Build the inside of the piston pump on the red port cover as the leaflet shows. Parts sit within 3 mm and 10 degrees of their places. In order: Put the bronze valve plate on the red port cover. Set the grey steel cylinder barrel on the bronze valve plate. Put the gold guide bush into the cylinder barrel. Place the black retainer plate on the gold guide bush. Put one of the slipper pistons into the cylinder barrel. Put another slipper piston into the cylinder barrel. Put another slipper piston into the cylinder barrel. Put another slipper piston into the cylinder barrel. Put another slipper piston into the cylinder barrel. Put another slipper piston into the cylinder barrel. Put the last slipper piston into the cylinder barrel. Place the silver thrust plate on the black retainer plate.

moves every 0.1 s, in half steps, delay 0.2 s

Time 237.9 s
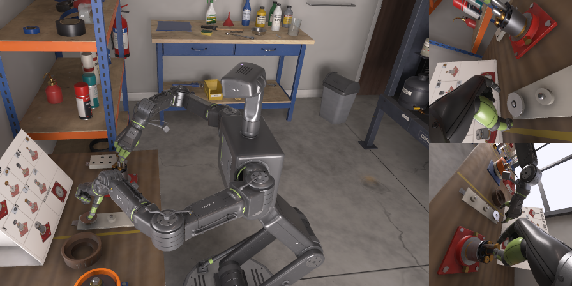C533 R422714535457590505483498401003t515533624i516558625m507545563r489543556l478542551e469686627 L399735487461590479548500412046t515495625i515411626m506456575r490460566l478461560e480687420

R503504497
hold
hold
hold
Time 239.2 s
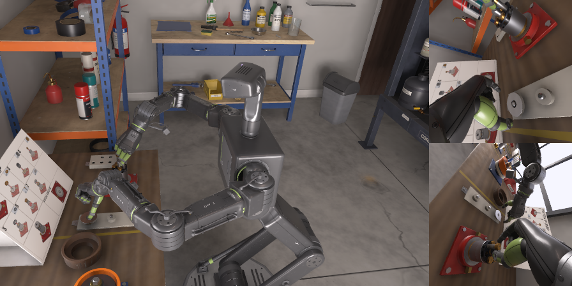C533 R422716535458590505483498401012t514527624i515565625m507543566r490541558l478540553e469687627 L399735487461590479548500412046t515495625i515411626m506456575r490460566l478461560e480687421

R501472501500500497500m500500502r500501504l500501503
R503468506498500490500
R503480511500500483500m499500502r500500502l500500502
R503492514500500480500m499500502r500500502l500500501
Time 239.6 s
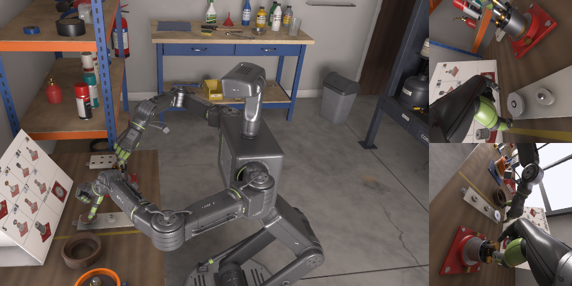C533 R422712536459591505483498401012t515527624i515566626m507543570r490541563l478540557e469685627 L399735487461590479548500412046t515495625i515411626m506456575r490460566l478461560e480687421

R504498515498500482500m500500502r500499501
R503498514498500484500m500500502l501500501
R503498508498500487500m500500502
R503498503m500501502
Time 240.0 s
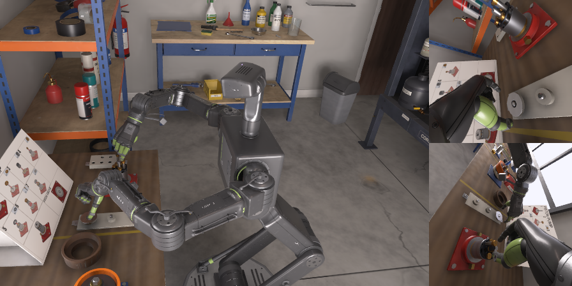C533 R423711539472596504483499401012t515527624i515566626m506543572r490541566l478540558e469685627 L399735487461590479548500412046t515495625i515411626m506456575r490460566l478461560e480687420

R503498500500500497500l500499501
hold
hold
R503508500
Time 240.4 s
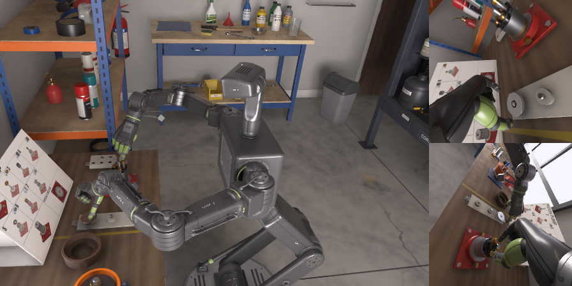C533 R423711540477597503483500401012t515527624i515566626m506543574r490540566l479539559e469685627 L399735487461590479548500412046t515495625i515411626m506456575r490460566l478461560e480687420

R503518500
R501524499
R501528499
R503530500
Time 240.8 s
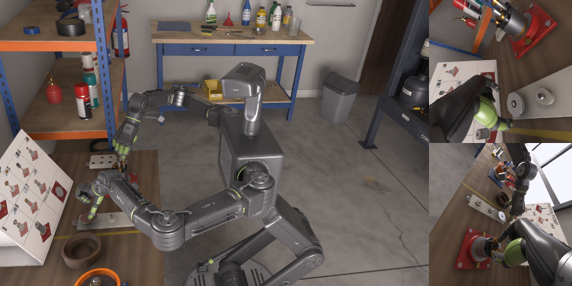C533 R423713540477597503483499401012t515527624i515566625m507544574r490540566l478539560e469686627 L399734487461590479548500412046t515495625i515411626m506456575r490460566l478461560e480687420

R501530501
R501530501
R501528501i500501500e503500503
R501518501e501498501
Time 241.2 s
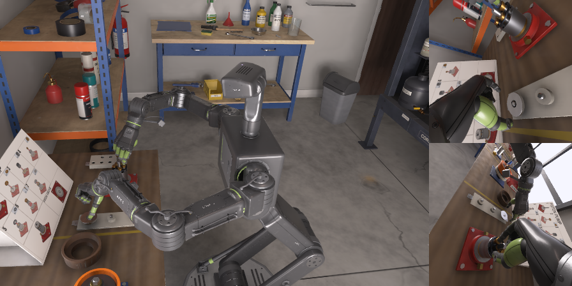C533 R423719540477597503483499401012t515527624i515565625m507544574r490540566l478539560e470688628 L399735487461590479548500412046t515495625i515411626m506456575r490460566l478461560e480687421

hold
hold
Ri500502501
R501510501i500503501
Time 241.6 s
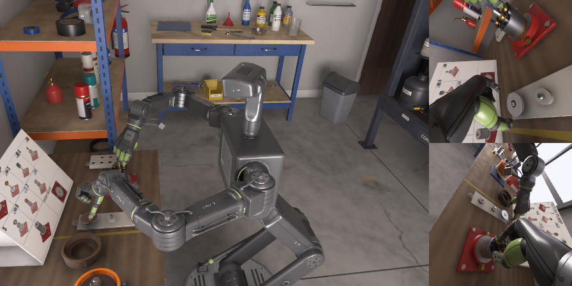C533 R423720540476597502483498401012t515527624i515565625m507544574r490540566l478539560e471688628 L399734487461590479548500412046t515495625i515411626m506456575r490460566l478461560e480688421

R500488506
R496466513504500499500t500499500i500505501
R479468541504500507500i500502500
R469492573504500513500i500500499
R462516588503500514500i500499500
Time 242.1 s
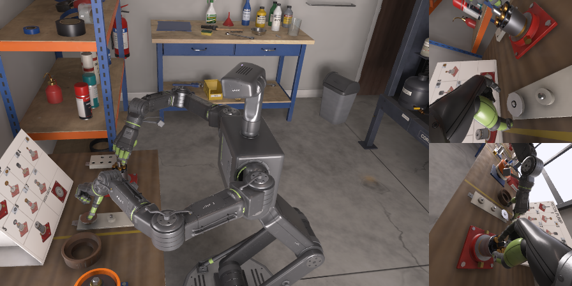C533 R422716542476597504483500401014t515527624i515568626m507544574r490540566l478539560e472686629 L399735487461590479548500412046t515495625i515411626m506456575r490460566l478461560e480687421

R459526588503500514500
R460534584503500514500
R464540574502500513500
R474536556502500510500
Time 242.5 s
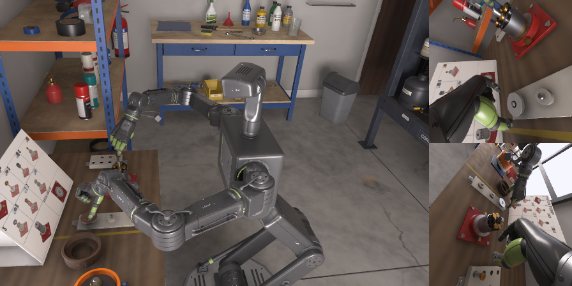C533 R412720561466594506483500401014t514526624i515568626m507544574r490540566l478539560e481689637 L399734487461590479548500412046t515495625i515411626m506456575r490460566l478461560e480687420

R484526537502500507500
R493512518
R499502504501500501500
hold
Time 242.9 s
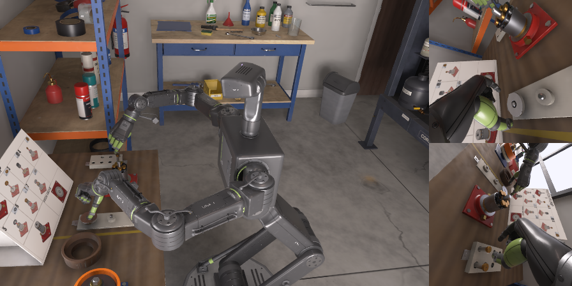C533 R406728573460592506483499401014t514526624i515568626m507544574r490540566l478539560e485690640 L399735487461590479548500412046t515495625i515411626m506456575r490460566l478461560e480687420

hold
hold
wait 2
R503514497
R501530496
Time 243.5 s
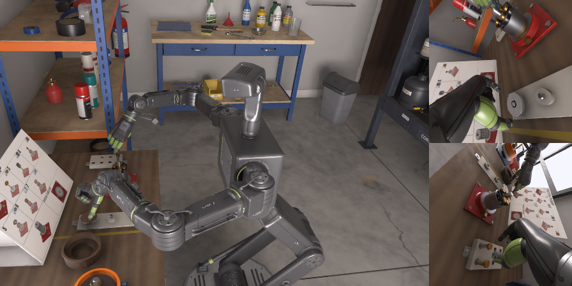C533 R406728573460591507483500401014t514526624i515568626m507544574r490540566l478539560e485690640 L399735487461590479548500412046t515495625i515411626m506456575r490460566l478461560e480687420

R501528496
R501518499
R501508499
R501502499
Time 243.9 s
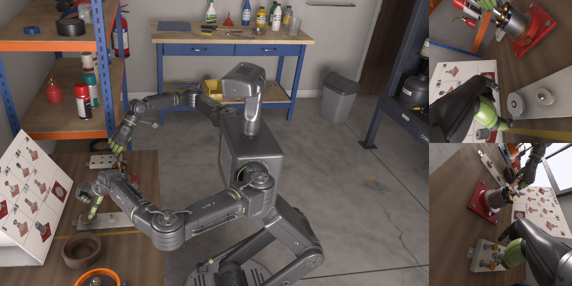C533 R405734573460591507483500401014t514526624i515568626m507544574r490540566l478539560e485692640 L399735487461590479548500412046t515495625i515411626m506456575r490460566l478461560e480687420

hold
hold
Rt500505500i500494500
hold
Ri500493500
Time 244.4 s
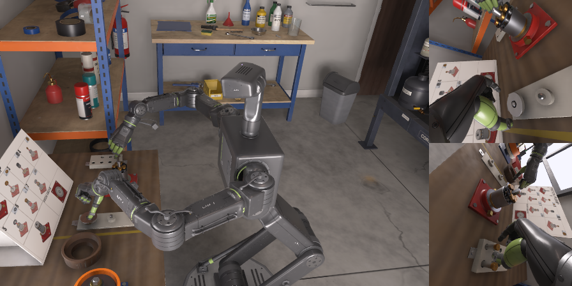C533 R405734573460591507483500401014t514526624i515568626m507544574r490540566l478539560e485692640 L399735487461590479548500412046t515495625i515411626m506456575r490460566l478461560e480687420

Rt501504500i501493500
Rt501504500i501494500
Rt500501500i500497499
Rt501507498i501492497m500500499l500500499
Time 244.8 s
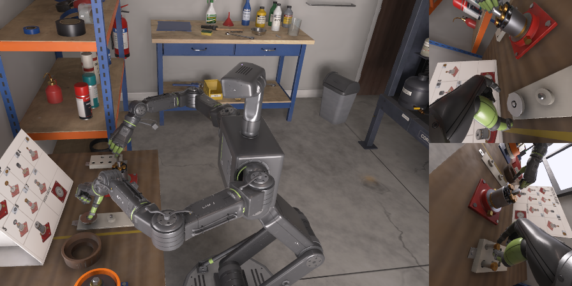C533 R405734573460591507483500401005t515531625i516560626m507544574r490540566l478539560e485692640 L399735487461590479548500412046t515495625i515411626m506456575r490460566l478461560e480687420

Rt501513495i502486494m500500497r500500497l501500497
Rt502518493i503483493
Rt502517494i503484494m500500497r500500497l501501497
Rt502518494i503484494m500500497r500500497l501501497
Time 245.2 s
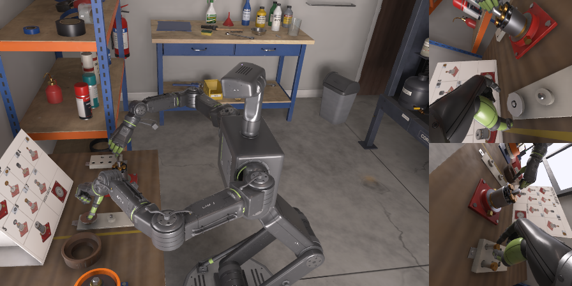C533 R405734573460591507483500401004t515532624i516558625m507544573r490540564l479539558e485692640 L399735487461590479548500412046t515495625i515411626m506456575r490460566l478461560e480687420

Rm500500497
Rm500500497r500500497l500500498
R503496497m500500497r500501497l500500498
R503482497e494490497
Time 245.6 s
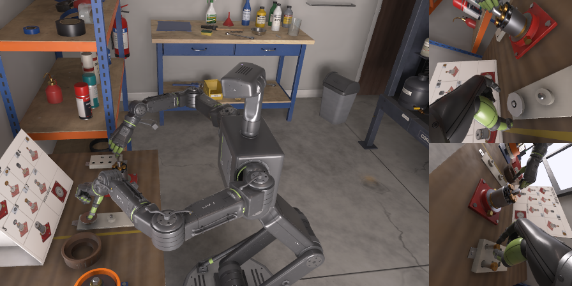C533 R405734573460591507483500401003t515532624i517558625m507544569r490540561l479540555e485692640 L399735487461590479548500412046t515495625i515411626m506456575r490460566l478461560e480687420

R501466499m500500497r500501498l500501498
R503446500
R503430497m500500497r500501498
R506416491500498500500
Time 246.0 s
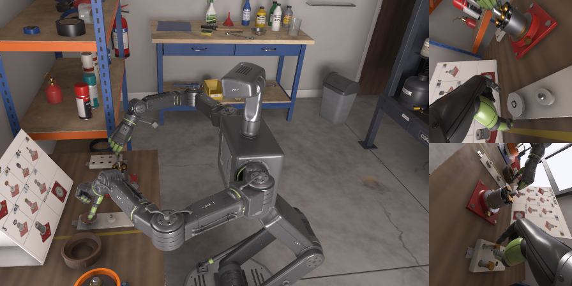C533 R405730573460591507483500401003t515532624i517558625m507544566r490541558l479540553e485690640 L399734487461590479548500412046t515495625i515411626m506456575r490460566l478461560e480687420

R510412481501496499500m500501498l500501499
R521418459501490499500r499501499
R532430436500484500500
R540448422500480500500e469480478 Le499502501
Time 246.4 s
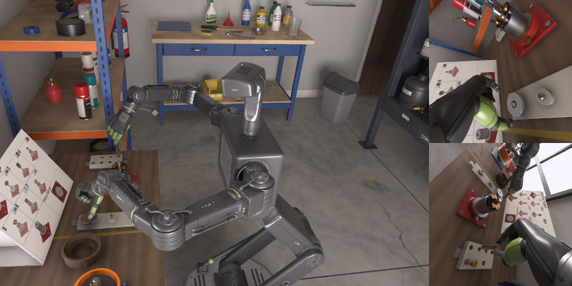C533 R407712570460592506486500401003t515532624i517558625m507545563r490542556l478541551e481686637 L399735487461590479548500412046t515495625i515411626m506456575r490460566l478461560e480687420

R544464415500480500500
R544478415500482500500
R543488419500484500500
R534496436500486500500
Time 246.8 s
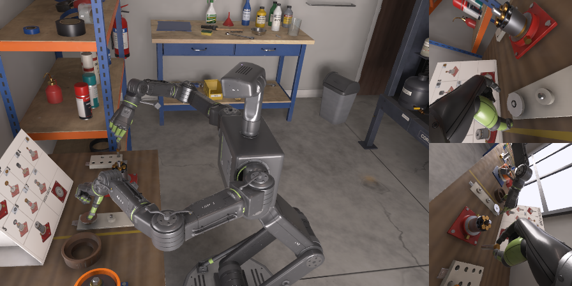C533 R415702552460592500500501400004t515532624i517558625m507545563r490542556l478542551e474683631 L399735487461590479548500412046t515495625i515411626m506456575r490460566l478461560e480688420

R525500454499490501500
R514500474
hold
R503498500499500499500
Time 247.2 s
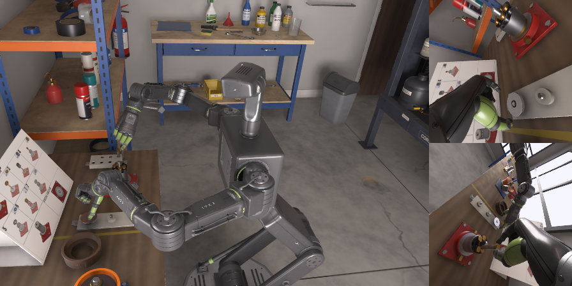C533 R422702540459591497509501400004t515533624i517558625m507545563r490542556l478542551e469683627 L399735487461590479548500412046t515495625i515411626m506456575r490460566l478461560e480688421

Rt504517495r500501500
hold
hold
hold
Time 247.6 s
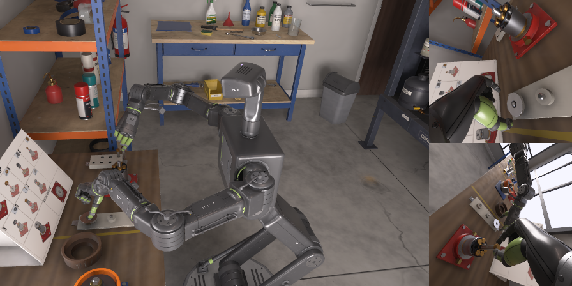C533 R422702540460592496509500400004t515533624i517558625m507545563r490543556l478542551e469683627 L399735487461590479548500412046t515495625i515411626m506456575r490460566l478461560e480688421

hold
hold
R501514499497500503500
R500530500496500504500
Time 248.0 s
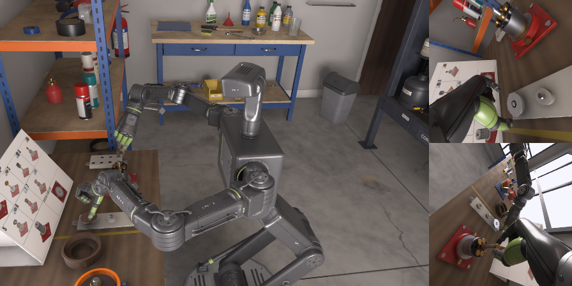C533 R422702540460592496509500400004t516533624i517558625m507545563r490543556l478542551e469683627 L399735487461590479548500412046t515495625i515411626m506456575r490460566l478461560e480688420

R500532500494500503500
R501524499
R503520500
R501516499
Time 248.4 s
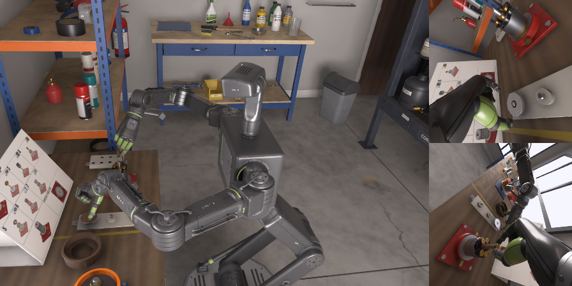C533 R421709540458591493509496400004t516533624i517558625m507545563r490543556l478542551e472687630 L399735487461590479548500412046t515495625i515411626m506456575r490460566l478461560e480688420

R503516497
R503518497
R503516500
R503512500
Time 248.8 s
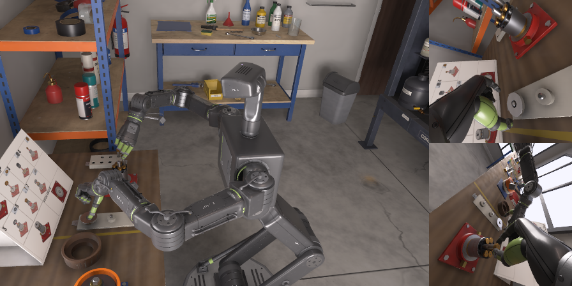C533 R421713540458591493509496400004t516533624i517558625m507545563r490543556l478542551e472688630 L399735487461590479548500412046t515495625i515411626m506456575r490460566l478461560e480688420

R503508497e500496500
R503506497
hold
hold
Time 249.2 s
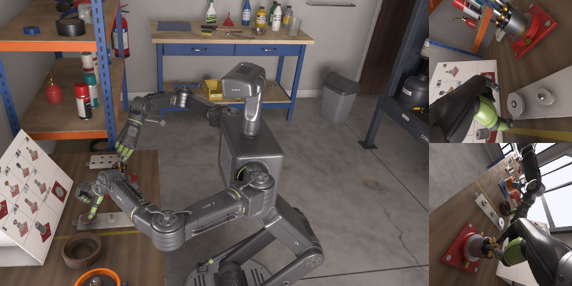C533 R421715540458590493509496400004t516533624i517558625m507545563r490543556l478542551e473688631 L399734487461590479548500412046t515495625i515411626m506456575r490460566l478461560e480688421

hold
Rt501513496i501488496
Rt500504499i500496499
Rt500499500i500501500
Rt501497500i501503500
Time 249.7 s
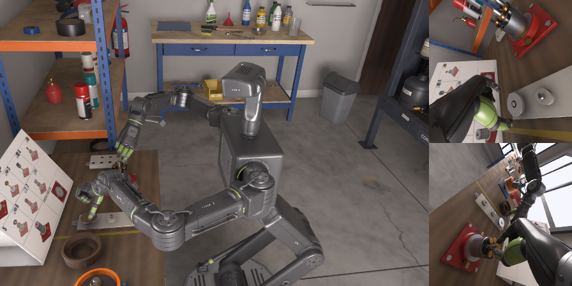C533 R422715540458591493509496400004t515533624i516559626m507545563r490543556l478542551e473688631 L399735487461590479548500412046t515495625i515411626m506456575r490460566l478461560e480688421

Rt501495500i500505500
Rt500495500i499507500m500498503r500498503l501498502
Rt500497500i499505500m500499503r500499503l501497503
Rt499500500m500499508r500498507l500498505
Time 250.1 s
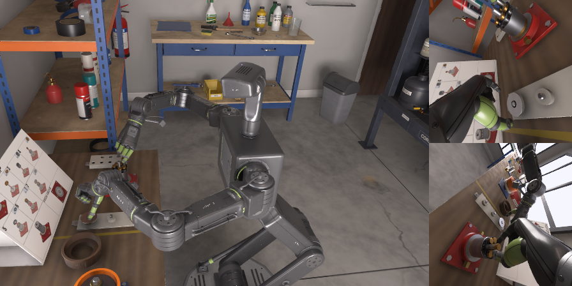C533 R421716540458591493509496400011t516528624i516564626m507545563r490543557l478541552e473688631 L399735487461590479548500412046t515495625i515411626m506456575r490460566l478461560e480688421

R503494500m500500505l500499504
R501482501501500499500r500499503
R501470504503500494500m500500502r500500502l501500502
R500476508504500487500r500500502l501500502
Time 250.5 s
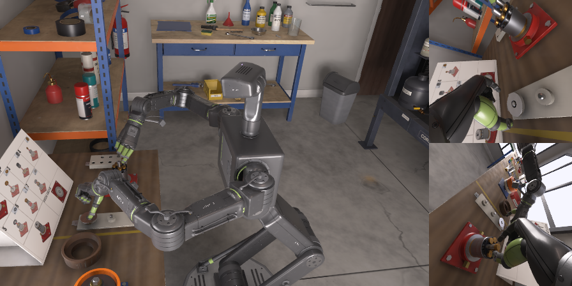C533 R421714540459591493509497400012t515528624i516567626m507544570r490541563l478539557e473688630 L399735487461590479548500412046t515495625i515411626m506456575r490460566l478461560e480688421

R499488513504500482500m499500502
R499494513504500482500m499500502r500500502l500500502
R499496513505500483500m500500502
R502496510504500487500m500500502
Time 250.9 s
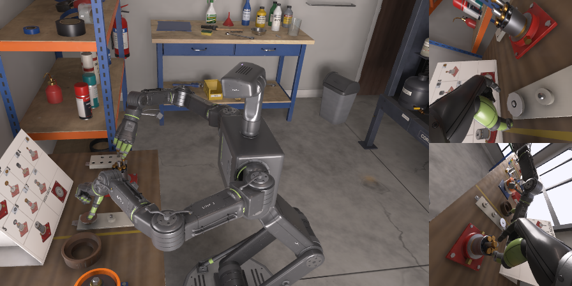C533 R421711543470595496509499400012t515528624i516567626m506543572r490541565l479539559e471686628 L399735487461590479548500412046t515495625i515411626m506456575r490460566l478461560e480688421

R501498504503500491500i499499500
R501498501501500496500
R501498501
hold
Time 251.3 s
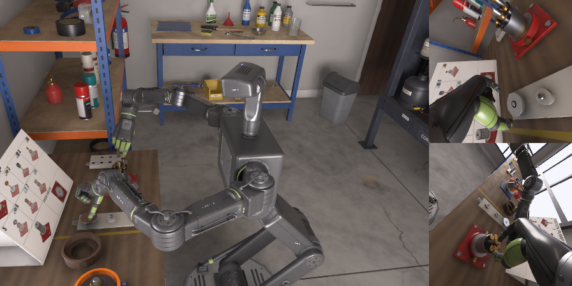C533 R421711545477597498509500400012t515528624i515566626m506543574r490541566l478539560e469686627 L399735487461590479548500412046t515495625i515411626m506456575r490460566l478461560e480688420

hold
hold
R500504497
R497508497
R501510499
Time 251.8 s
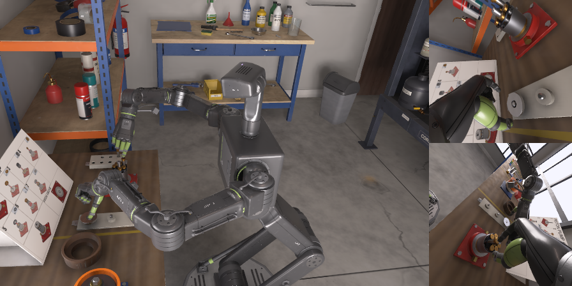C533 R421712545477597498509500400012t515528624i515566626m506543574r490541566l478539560e469686627 L399734487461590479548500412046t515495625i515411626m506456575r490460566l478461560e480688420

R507510498501500499500
R508518500
R504526501
R501528501
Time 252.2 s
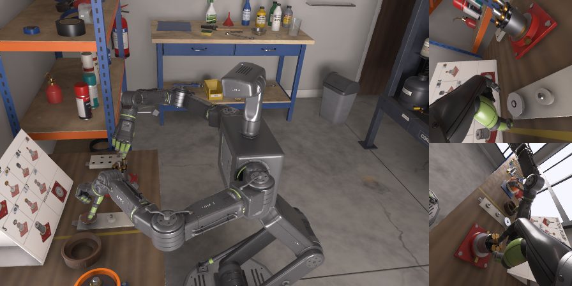C533 R421714545478597498509500400011t515528624i515566626m506543574r490541566l478539560e470687627 L399734487461590479548500412046t515495625i515411626m506456575r490460566l478461560e480688420

R500528500i500500499
R503528500
R503526500i500501500
R503518500
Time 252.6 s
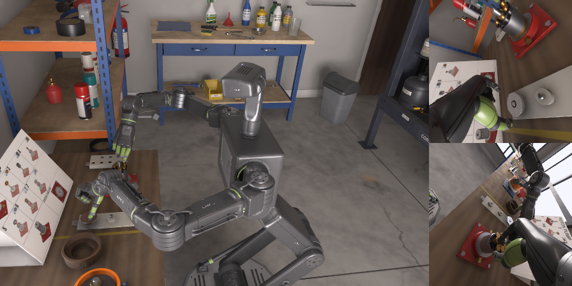C533 R421719545478597498509500400011t515528624i515565625m506543574r490541566l478539560e470689628 L399735487461590479548500412046t515495625i515411626m506456575r490460566l478461560e480688421

Ri500503501
hold
Ri500504501
R503510503
R503490503i500505502
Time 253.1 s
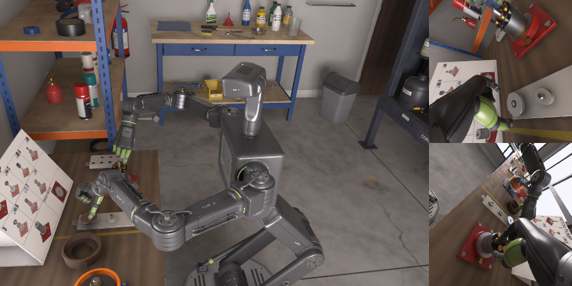C533 R421720544477597497509499400011t515528624i515564624m506543574r490541566l478539560e470689628 L399734487461590479548500412046t515495625i515411626m506456575r490460566l478461560e480688421

R500470508503500500500t500499500i500506502
R488466533500506506500i500503501
R478482563502512510500i499499499e532488531
R471500578502516513500
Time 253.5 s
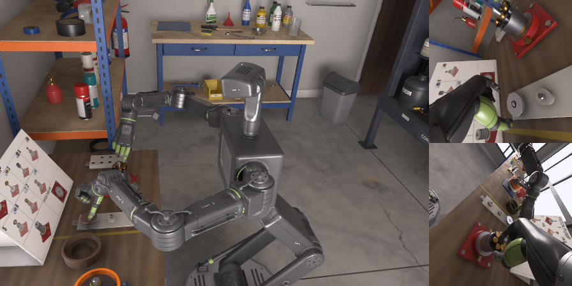C533 R419716548476597498507500400014t515527624i515569626m506543574r490541566l478539560e471688629 L399735487461590479548500412046t515495625i515411626m506456575r490460566l478461560e480688421

R467512582500518511500i500498499
R466522581500516511500
R467528580502516513500
R470532574502516513500
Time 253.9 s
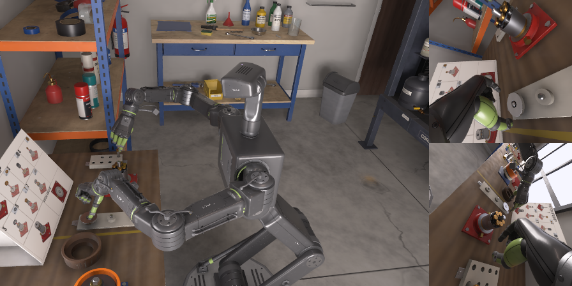C533 R412718566468595502495500400013t515527624i515567625m506543574r490541566l478539560e481688637 L399734487461590479548500412046t515495625i515411626m506456575r490460566l478461560e480688420

R474532564502514510500
R481528548502510507500
R489522531503506506500
R496512513501504504500
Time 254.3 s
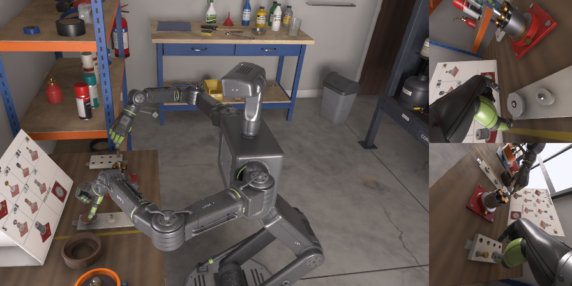C533 R405726581461592506484500401013t515527624i515567625m506543574r490541566l478539560e488690641 L399734487461590479548500412046t515495625i515411626m506456575r490460566l478461560e480688420

R500502503
R503496500500500500500
hold
hold
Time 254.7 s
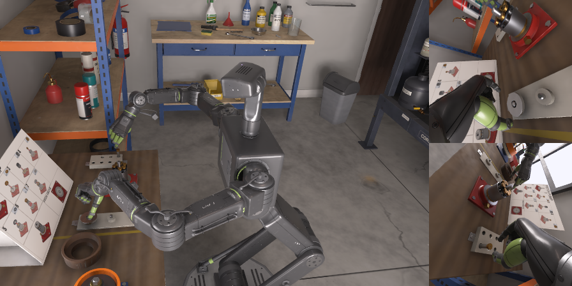C533 R404728583460591507483500402013t515527624i515567625m506543574r490541566l478539560e489690642 L399735487461590479548500412046t515495625i515411626m506456575r490460566l478461560e480688420

R503498497
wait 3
R500516497
R499532496
R500530497
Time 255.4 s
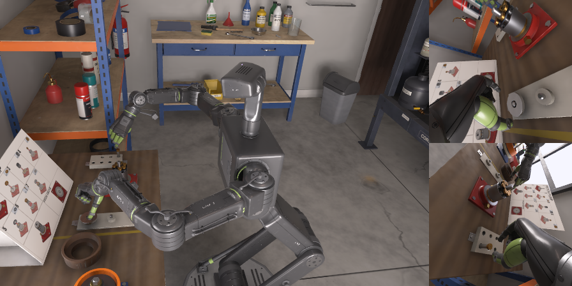C533 R404729583460591507483500402013t515527624i515567625m506543574r490541566l478539560e489690642 L399734487461590479548500412046t515495625i515411626m506456575r490460566l478461560e480688420

R501518499
R501510499
R501504499
hold
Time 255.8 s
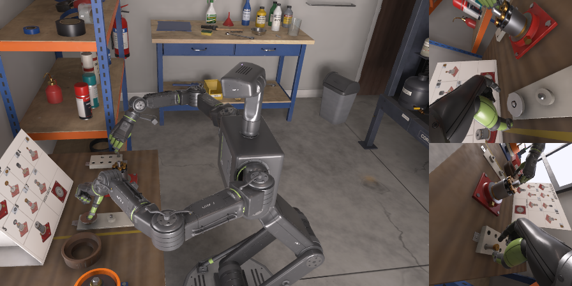C533 R403735582460591507483500402013t515527624i515567625m506543574r490541566l478539560e489692642 L399735487461590479548500412046t515495625i515411626m506456575r490460566l478461560e480688420

hold
Rt501504500i500497500
hold
Rt500504500i500497500
Rt500504500i500496500
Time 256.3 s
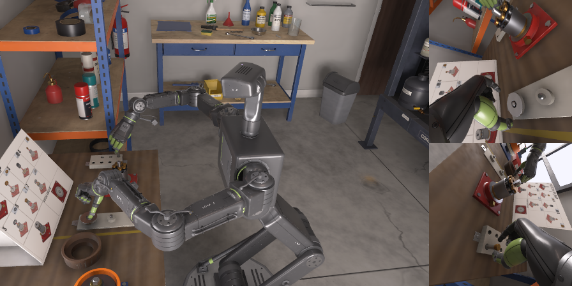C533 R403735582460591507483500402009t515529624i516565625m506543574r490541566l478539560e488692642 L399735487461590479548500412046t515495625i515411626m506456575r490460566l478461560e480688420

hold
Rt500504500i500496500
Rt500502500i500496500
Rt500503499i500497499
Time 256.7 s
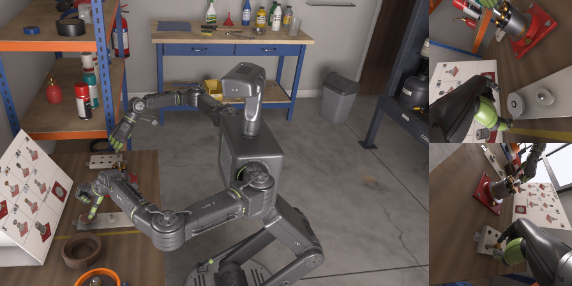C533 R403735582460591507483500402004t515533625i516562625m506543574r490541566l478539560e488692642 L399735487461590479548500412046t515495625i515411626m506456575r490460566l478461560e480688420

Rt501509497i502491497m500500498r500500498l501501498
Rt502516494i503486494m500500497r500500497
Rt501516494i502485494m500500497l501501497
Rt501516495m500500497r500500497l501500497
Ri502485495m500500497r500500497
